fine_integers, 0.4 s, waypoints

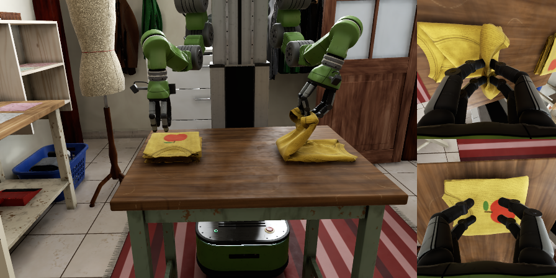R 433 -291 876, 0 0 -100, -100 0 0, 42, tips 18 -29 146, 18 29 147, -18 29 147, -18 -29 146. L 468 180 913, 1 -35 -94, 0 -94 35, 2, tips 18 10 147, 18 -8 146, -18 -6 147, -18 12 147. Base. Camera 1450 -105 1182, -94 -3 -33, -2 100 -3
43294,-29054,87645,-22221,22193,-28,4213,1841,-2917,14642,1842,2896,14659,-1842,2928,14658,-1842,-2919,14646,46827,17976,91333,27889,79,75,232,1836,993,14670,1842,-839,14572,-1842,-559,14666,-1842,1201,14713,0,0,0

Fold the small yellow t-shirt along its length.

43283,-29062,87641,-22223,22193,-26,4192,1841,-2940,14638,1842,2871,14656,-1842,2899,14653,-1842,-2868,14636,46865,20787,89317,27376,65,25,0,1839,-2146,12681,1842,3264,11651,-1842,3563,11449,-1842,-3182,11627,-7,-4,0
